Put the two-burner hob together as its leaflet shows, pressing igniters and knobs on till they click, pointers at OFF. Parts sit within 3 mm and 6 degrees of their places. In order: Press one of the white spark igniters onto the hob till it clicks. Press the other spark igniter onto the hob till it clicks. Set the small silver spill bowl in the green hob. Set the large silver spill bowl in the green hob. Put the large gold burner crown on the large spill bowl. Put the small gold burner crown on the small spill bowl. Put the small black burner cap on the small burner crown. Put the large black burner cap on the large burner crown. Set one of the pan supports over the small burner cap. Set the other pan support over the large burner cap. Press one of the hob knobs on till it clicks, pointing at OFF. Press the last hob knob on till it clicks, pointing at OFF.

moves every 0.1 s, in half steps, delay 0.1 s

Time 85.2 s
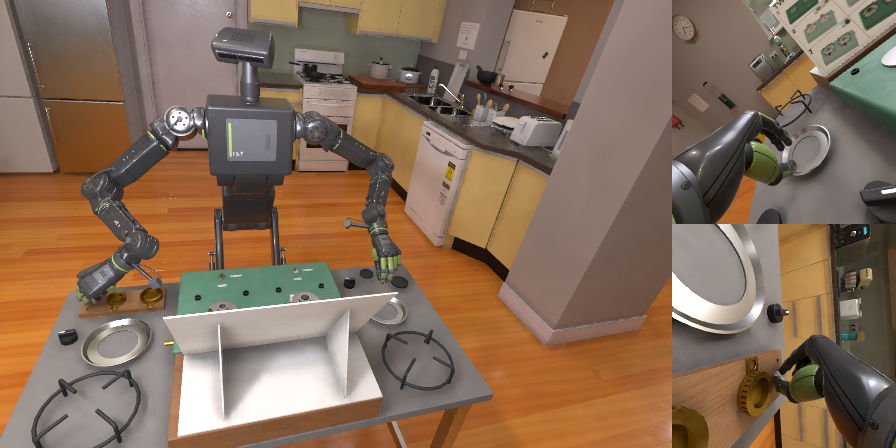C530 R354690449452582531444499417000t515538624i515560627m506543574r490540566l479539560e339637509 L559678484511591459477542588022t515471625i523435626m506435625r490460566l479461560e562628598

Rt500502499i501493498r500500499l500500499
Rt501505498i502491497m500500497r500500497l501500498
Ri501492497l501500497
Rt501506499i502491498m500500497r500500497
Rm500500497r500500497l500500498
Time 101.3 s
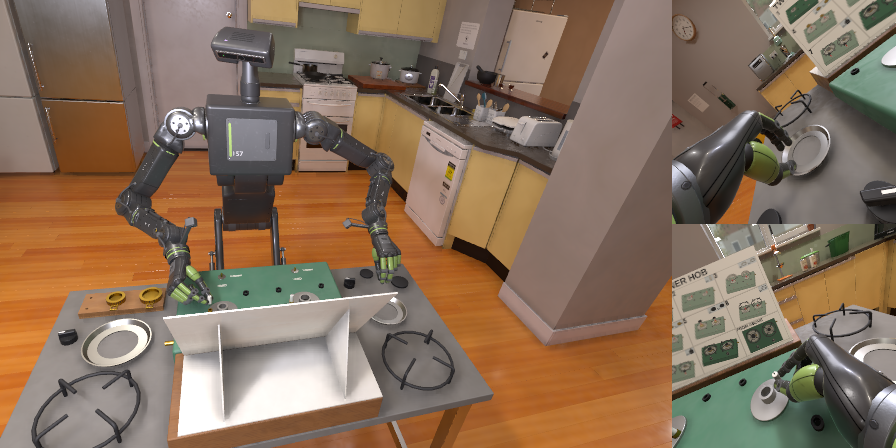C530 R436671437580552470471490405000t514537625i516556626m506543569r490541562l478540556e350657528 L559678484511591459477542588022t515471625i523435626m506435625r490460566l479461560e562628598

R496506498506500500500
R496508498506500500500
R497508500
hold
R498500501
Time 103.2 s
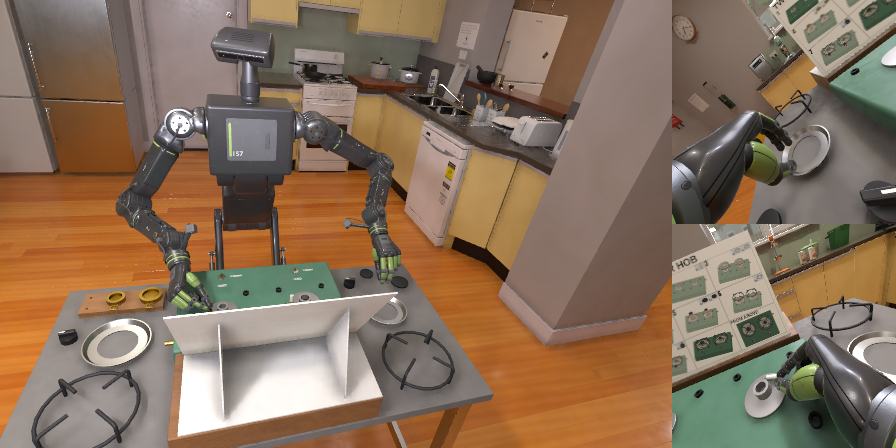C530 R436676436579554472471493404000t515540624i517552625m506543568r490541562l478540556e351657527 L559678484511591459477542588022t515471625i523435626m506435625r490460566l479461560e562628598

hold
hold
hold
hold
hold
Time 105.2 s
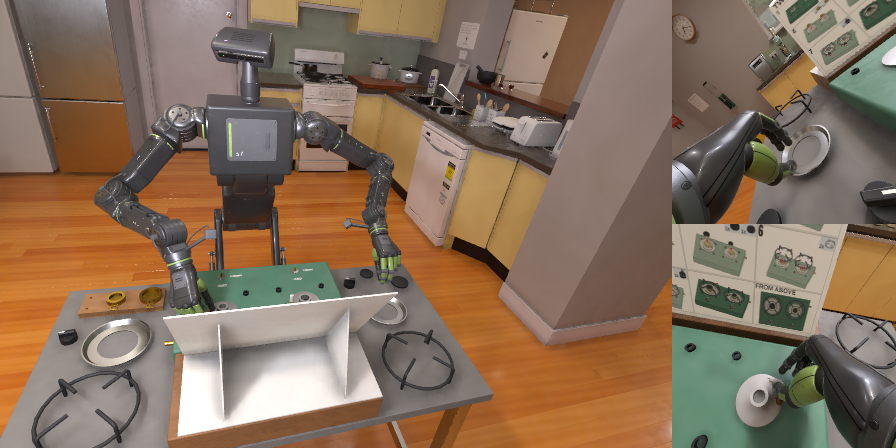C530 R440675428541589518509516402006t515532624i516561626m506543574r491540566l479539559e358634493 L559678484511591459477542588022t515471625i523435626m506435625r490460566l479461560e562628598

hold
hold
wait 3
R503504503499500498500
R505510503
R505512503
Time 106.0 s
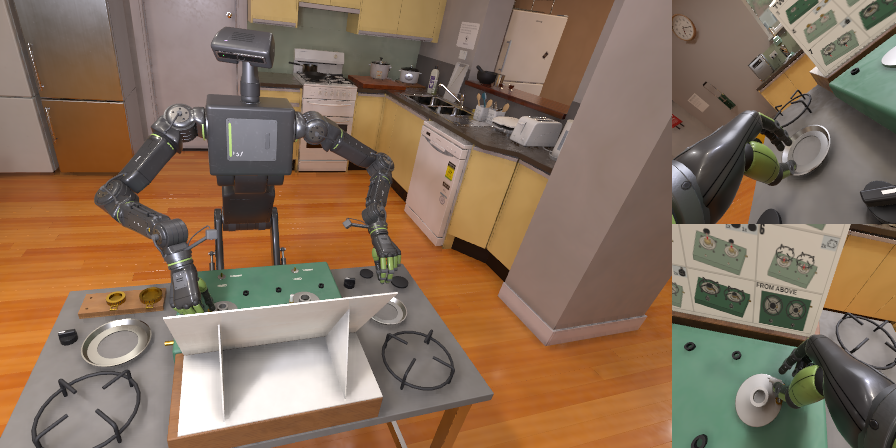C530 R441675428541589518508516402006t515532624i516561626m506543574r491540566l479539559e359634493 L559678484511591459477542588022t515471625i523435626m506435625r490460566l479461560e562628598

R503512503
R500512503
R498510501
R498510501
R498508501
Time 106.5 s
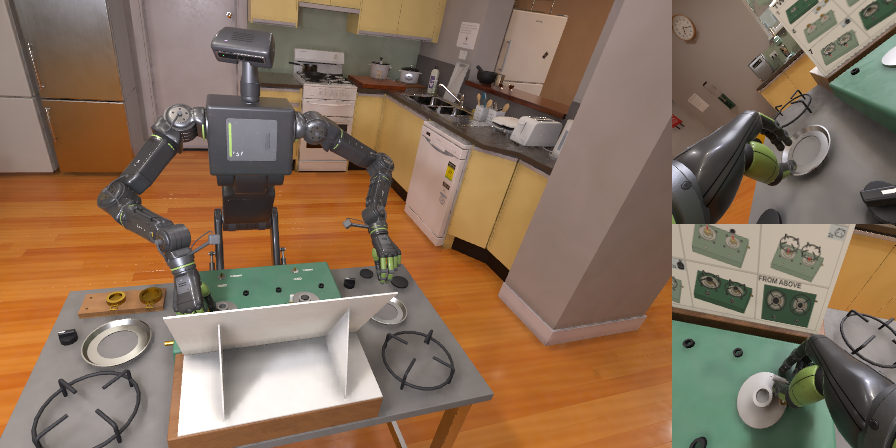C530 R442679429541589518509516402006t515532624i516561626m506543574r491540566l479539559e360635493 L559678484511591459477542588022t515471625i523435626m506435625r490460566l479461560e562628598

R497508503
hold
hold
Rt499501501
hold
hold
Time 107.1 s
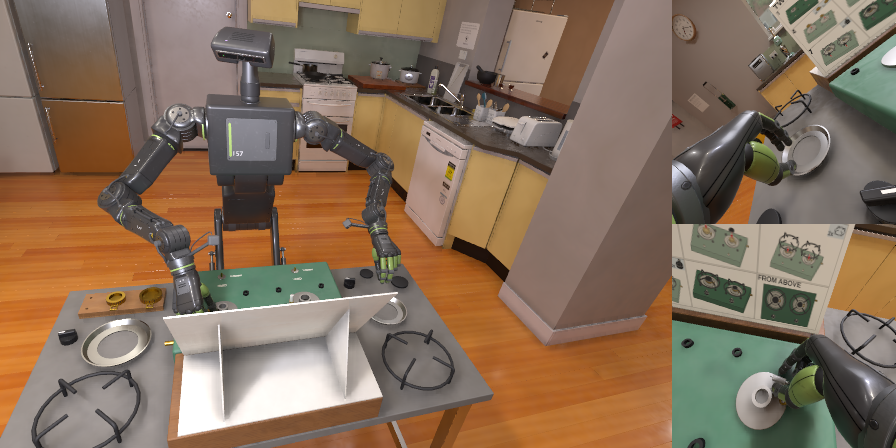C530 R441679428541589518509516402006t516531624i516561626m506543574r491540566l479539559e360636493 L559678484511591459477542588022t515471625i523435626m506435625r490460566l479461560e562628598

hold
hold
R497506503501502489500
R495504504503504476500
R491504502504504471500t499501499
R493504501504504471500
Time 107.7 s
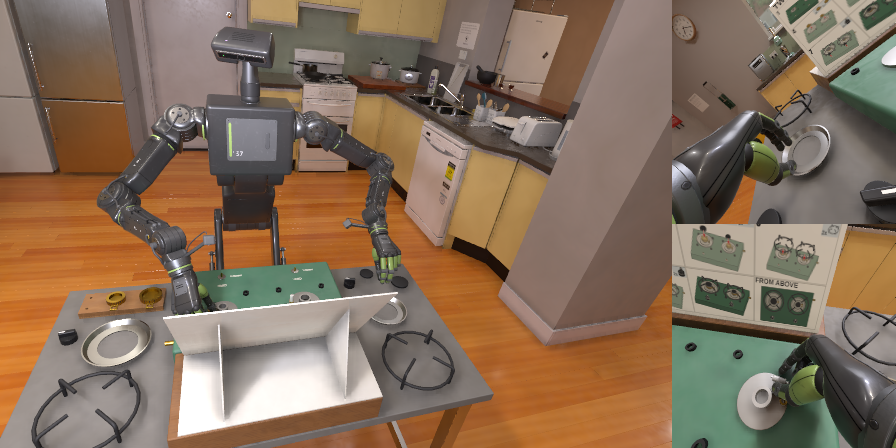C530 R441679429549585518509516402005t515532625i516561626m506543574r491540566l479539559e358637495 L559678484511591459477542588022t515471625i523435626m506435625r490460566l479461560e562628598

R494506500503504482500
hold
R498504501
Rt498502500
hold
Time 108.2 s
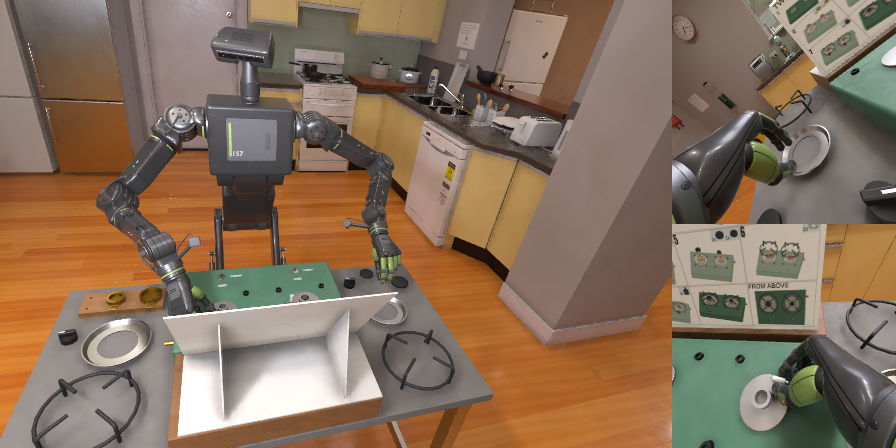C530 R441679428560577519509517402006t516531625i516561626m506543574r491540566l479539559e356639498 L559678484511591459477542588022t515471625i523435626m506435625r490460566l479461560e562628598

hold
Rt498502499
hold
hold
hold
R500506503
R500510503t497503500
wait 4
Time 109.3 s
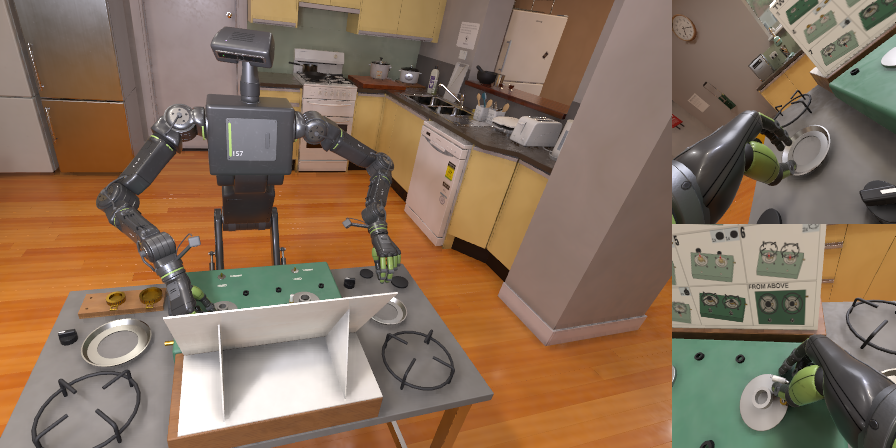C530 R441679428561577519509517402005t516532625i516561626m506543574r491540566l479539559e356639498 L559677484511591459477542588022t515471625i523435626m506435625r490460566l479461560e562628598

hold
Rt496502499
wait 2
R500504503t496502499
R500498503
R498498504
hold
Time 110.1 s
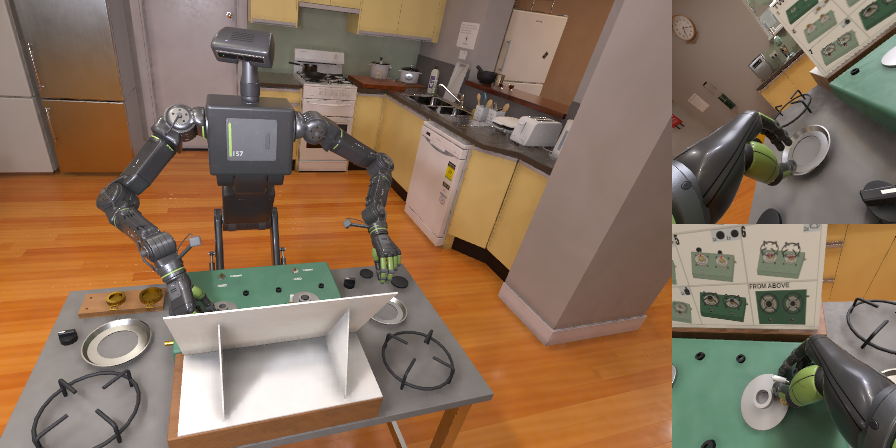C530 R442679429560577519509518402005t514533624i516561626m506543574r491540566l479539559e356639498 L559678484511591459477542588022t515471625i523435626m506435625r490460566l479461560e562628598

R497504505
R495506504
R497508503t498500500
Rt497499500
Rt497499500
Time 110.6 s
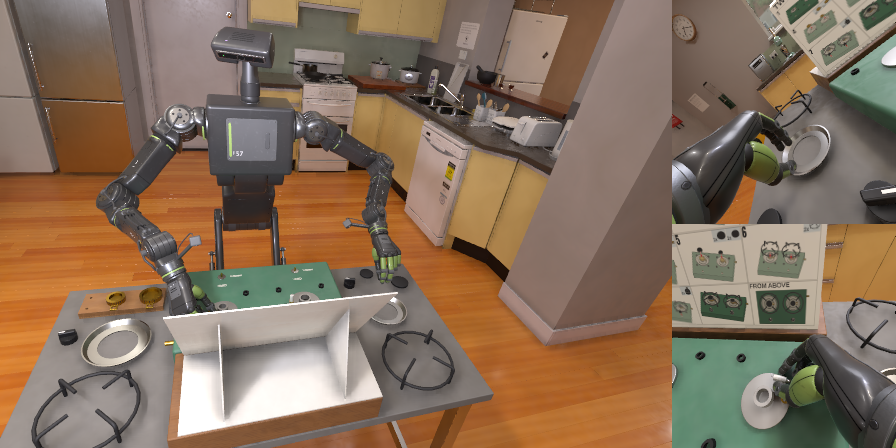C530 R441679429561577519509517402004t515534624i516561626m506543574r491540566l479539559e355639498 L559677484511591459477542588022t515471625i523435626m506435625r490460566l479461560e562628598

hold
hold
Rt497498501
Rt496498501
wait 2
R498506504t498504500i501494500
R498504504t499505500i500494500
Rt499505500i500493500
hold
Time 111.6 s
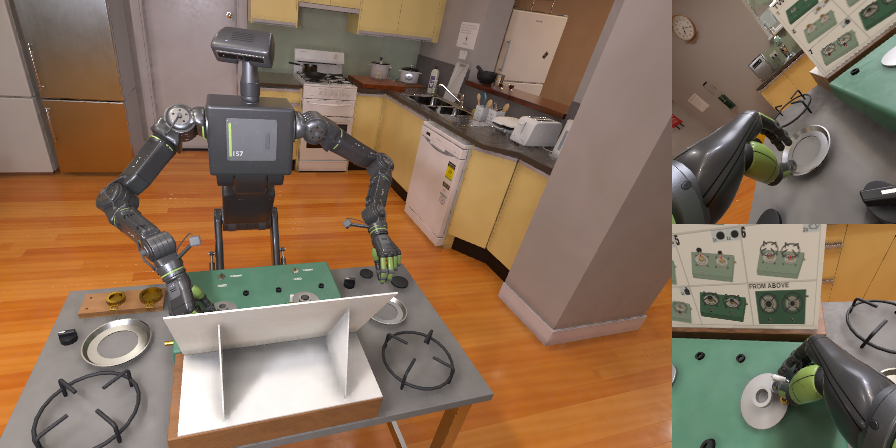C530 R441679429560577519509517402001t516534625i516557626m506543574r491540566l479539559e355639498 L559677484511591459477542588022t515471625i523435626m506435625r490460566l479461560e562628598

Rt500506498i501494498m500500499r500500499l500500499
Rm500500497r500500498l500500498
Rt499506498r500500497l501500497
Rm500500497
Rm500500497r499501498l500501498
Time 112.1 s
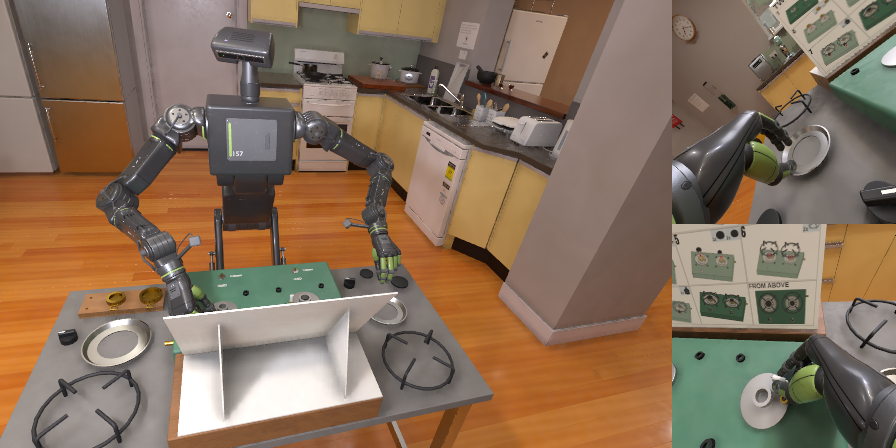C530 R441679429560577519509517402000t516535625i516555626m506543572r491540564l479539557e355639498 L559678484511591459477542588022t515471625i523435626m506435625r490460566l479461560e562628598

hold
hold
R500500503
R500494503
R500488503m500500499r500501499
R498484501
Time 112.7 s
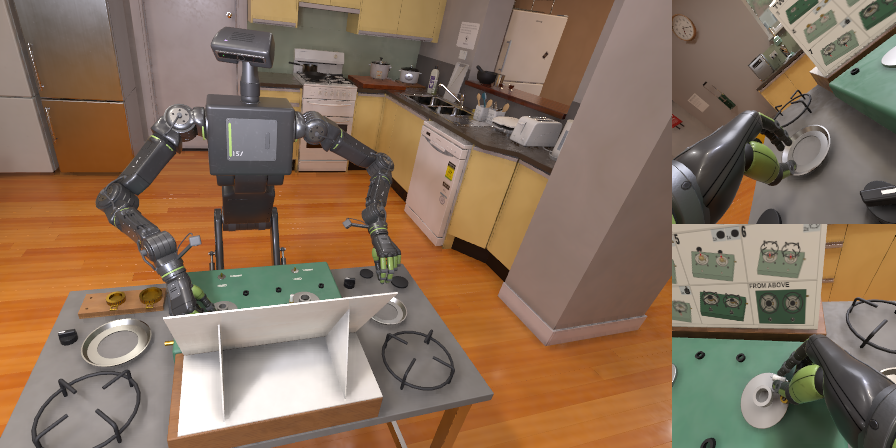C530 R441679429560578519509518402000t516535625i516556626m506543569r490541562l478540556e355639498 L559678484511591459477542588022t515471625i523435626m506435625r490460566l479461560e562628598

R498482501
R498482501
R498488501
hold
hold
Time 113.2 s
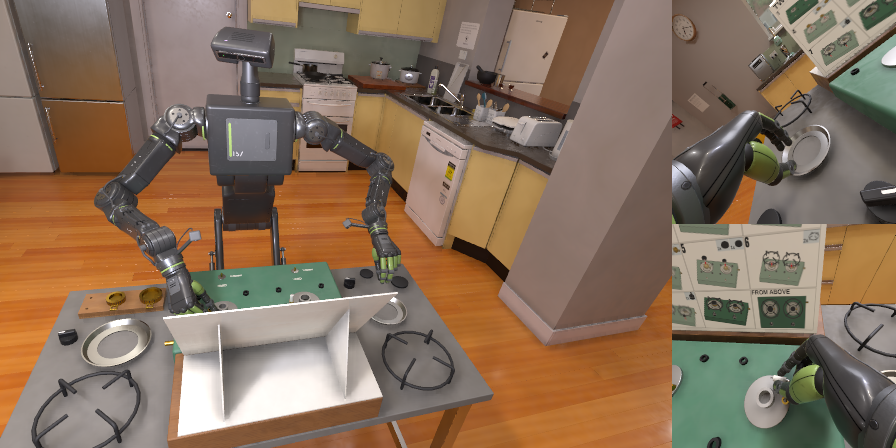C530 R441675429560578519509517402000t515535625i516556626m507544568r490542561l478540556e355638498 L559677484511591459477542588022t515471625i523435626m506435625r490460566l479461560e562628598

hold
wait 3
R494496508493502498500e485498507
R489494517487504498500
R485494523483506499500
R485492523482506497500
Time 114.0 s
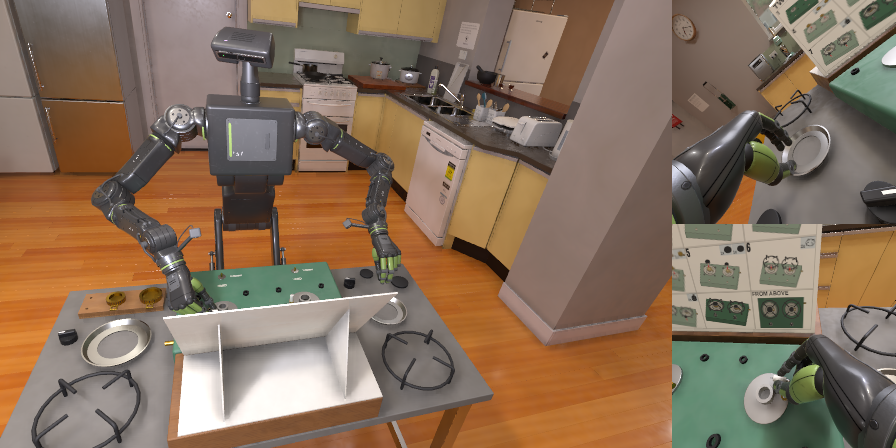C530 R440675431561578513507511401000t515535625i516556626m507544568r490542561l478540556e352638500 L559678484511591459477542588022t515471625i523435626m506435625r490460566l479461560e562628598

R484496521482506497500
R486500520482506497500t502505498l501500499
R487502519485504497500
R492500515489504496500
R495498510
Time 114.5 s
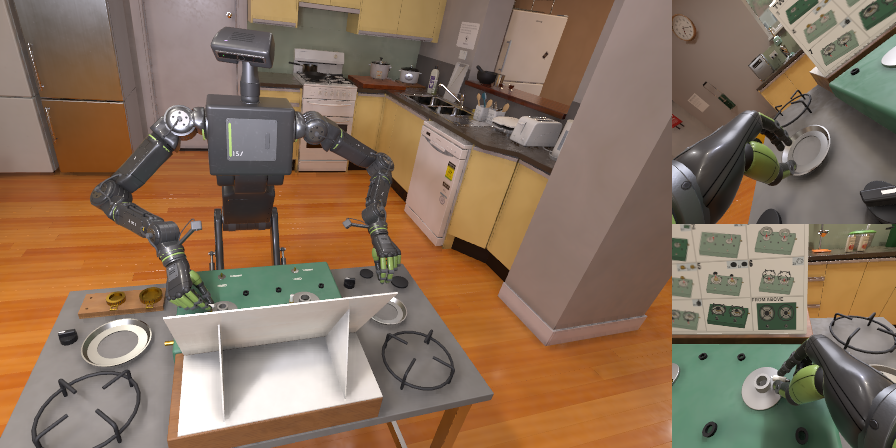C530 R437675435563577497502495400000t516535624i516556626m507544568r490542561l479540555e345642508 L559678484511591459477542588022t515471625i523435626m506435625r490460566l479461560e562628598

hold
R498498501498500501500
hold
R498498501
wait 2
R499500498
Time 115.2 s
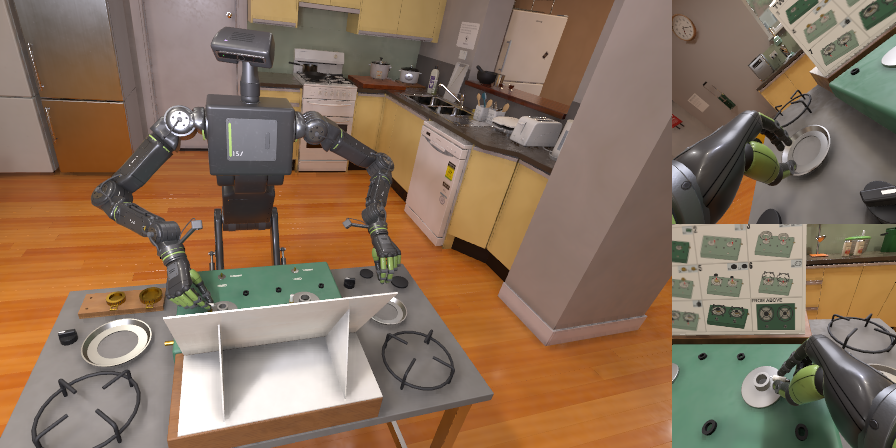C530 R436675436563577495501493400000t516535624i516556626m507544568r490542561l479540555e345643510 L559678484511591459477542588022t515471625i523435626m506435625r490460566l479461560e562628598

R499504496
R499506498
R498506501
R498504501
R498502501
